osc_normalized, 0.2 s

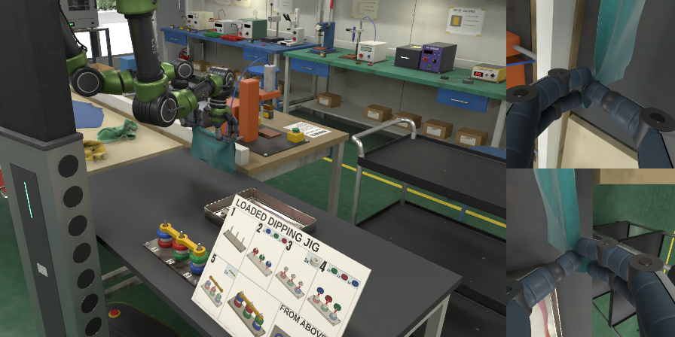R 520 -195 219, 51 -7 -86, 85 -11 51, 0, tips 0 -17 143, 12 -4 144, -12 3 144. L 545 8 219, 51 -6 -86, -85 10 -51, 0, tips 0 4 144, 12 -8 147, -12 -13 145. Base. Camera -790 -1164 814, 76 51 -41, 56 -83 2

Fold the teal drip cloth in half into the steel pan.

[-0.020, -0.122, 0.005, -0.003, -0.011, 0.022, 1.00, 0.000, 0.000, 0.000, 0.000, 0.000, 0.000, 0.000, 0.000, 0.000, -0.034, -0.126, 0.004, -0.001, -0.006, 0.010, 1.00, 0.000, 0.000, 0.000, 0.000, 0.000, 0.000, 0.000, 0.000, 0.000, 0.000, 0.000, 0.000]
